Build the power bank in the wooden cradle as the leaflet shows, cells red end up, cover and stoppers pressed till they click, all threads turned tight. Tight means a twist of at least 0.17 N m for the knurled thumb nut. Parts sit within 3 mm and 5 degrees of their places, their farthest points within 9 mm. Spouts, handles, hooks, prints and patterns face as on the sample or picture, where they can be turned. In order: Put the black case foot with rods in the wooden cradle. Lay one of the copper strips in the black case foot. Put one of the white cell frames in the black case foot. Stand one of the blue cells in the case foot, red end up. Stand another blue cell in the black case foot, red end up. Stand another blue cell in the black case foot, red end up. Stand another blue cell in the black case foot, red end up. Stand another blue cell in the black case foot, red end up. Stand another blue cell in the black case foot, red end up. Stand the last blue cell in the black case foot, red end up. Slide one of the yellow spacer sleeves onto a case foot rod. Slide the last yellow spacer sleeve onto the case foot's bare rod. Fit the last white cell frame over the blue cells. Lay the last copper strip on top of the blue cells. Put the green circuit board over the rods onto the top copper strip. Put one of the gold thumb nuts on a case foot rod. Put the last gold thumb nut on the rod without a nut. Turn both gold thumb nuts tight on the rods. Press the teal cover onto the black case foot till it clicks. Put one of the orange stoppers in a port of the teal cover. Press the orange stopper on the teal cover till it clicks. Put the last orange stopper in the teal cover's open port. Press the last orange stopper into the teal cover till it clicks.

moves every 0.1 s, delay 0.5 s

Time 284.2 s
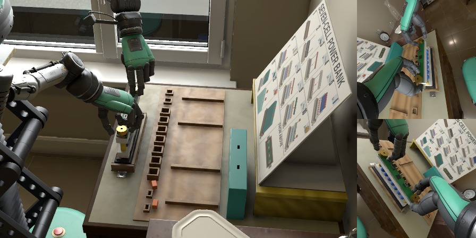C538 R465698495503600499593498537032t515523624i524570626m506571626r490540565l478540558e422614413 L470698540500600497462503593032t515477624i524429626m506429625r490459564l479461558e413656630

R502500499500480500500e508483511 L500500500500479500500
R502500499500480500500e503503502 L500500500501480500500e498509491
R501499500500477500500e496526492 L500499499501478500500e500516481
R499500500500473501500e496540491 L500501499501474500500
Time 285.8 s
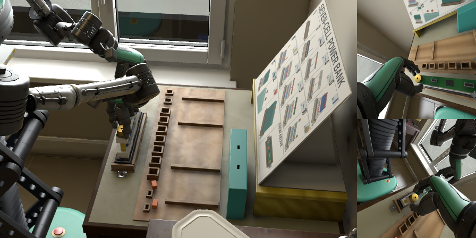C538 R465698495499600502451498587032t515523624i524570626m506571626r490540566l478539559e427621418 L470698539500600500413500450032t515477624i524429626m506429625r490460566l479461560e409681597

L500501501501499500500
R500500500
R500500500t500501500i500497500m500498500 Lt500499500i500502500m500501500
R500500500500502499500t500505500i500493500m500495500 L500500499500502500500t500495500i500506500m500505500
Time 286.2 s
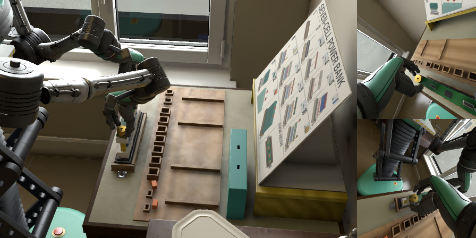C538 R465698495498600502429498570032t515523624i524570626m506571626r490540566l478539559e432622424 L470698539499600499430499428032t515477624i524429626m506429625r490460566l479461560e396688573

R500500500500503500500m500495500 L501500499500503500500
R500499500500504500500t500505500i500493500m500495500 L500499500500504500500t500496500i500506500m500505500
R500499500500505500500t500505500i500493500m500494500 L500499500500505499500t500496500i500506500m500505500
R500500500500509499500t500504500i500497500m500495500 L499500500500509499500t500496500i500506500m500505500
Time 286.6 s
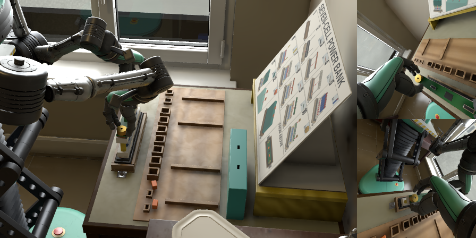C538 R465698495498600501427497569032t515523624i524570626m506571626r490540566l478539559e432622426 L470698539499600500432499427032t515477624i524429626m506429625r490460566l479461560e395688569

R500500499500515500500t500502500i499499499m500497500 L499500500500515500500t500496500i500502500m500501500
R500500499500523500500t501506498i499494498m500498498l501500500 L499500500500523499500t500499500i500503499m500502499
R500500499500531500500t502513496i498490497m500494497r500500497l501500498e483494479 L499500500500530499500t500492498i499507498m500505498r500499498l500500498
R500499499500534499500t503518494i498487496m500491496 L499500501500534498500t500485495i498510497m500509496r500500497
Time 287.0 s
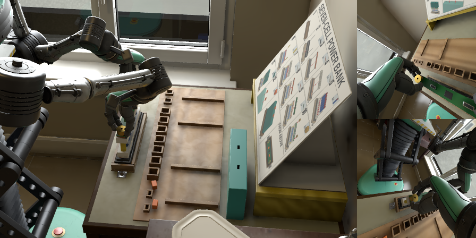C538 R465698495498600501430498572021t515528624i524563626m506565626r490540566l478539559e432622425 L470698539499600500429500430022t515472624i524436626m506434626r490460566l479461560e395688570

R499499499500535499500l501500497 L499500501500536498500t501481493i498512496m500510496l501500497
R499499500500536499500t503518494i497488496m499491496r500500497e482485482 L499500501500536498500r500500497
R499500499500536499500l501501498 L500500502500535499500t500481493i498512496m500510496r500500497l501499497
R499500499500532499500t504518494r500500497l500500498 L500499502500532500500t500481494
